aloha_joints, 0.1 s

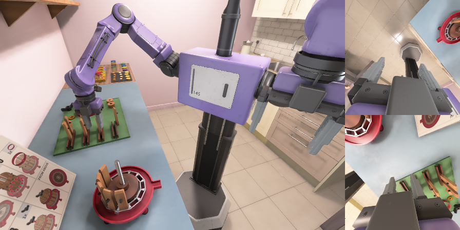R joints 155 40 4 108 -31 -64 -5, 469 -363 1049, 1 1 -100, 65 -76 0, 40. L joints 152 61 60 113 -7 -130 96, 389 259 1267, 0 0 -100, 0 -100 0, 94. Torso joints 829. Base. Camera 710 216 1468, -68 -48 -56, -59 81 2
[2.656, 1.063, 1.049, 1.980, -0.130, -2.263, 1.673, 1.00, 2.711, 0.704, 0.072, 1.893, -0.546, -1.114, -0.092, 0.43, 0.829, 0.000, 0.000, 0.000]

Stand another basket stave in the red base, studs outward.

[2.656, 1.062, 1.049, 1.981, -0.131, -2.262, 1.674, 1.00, 2.883, 0.845, -0.109, 1.930, -0.642, -1.177, -0.265, 0.43, 0.829, 0.000, 0.000, 0.000]
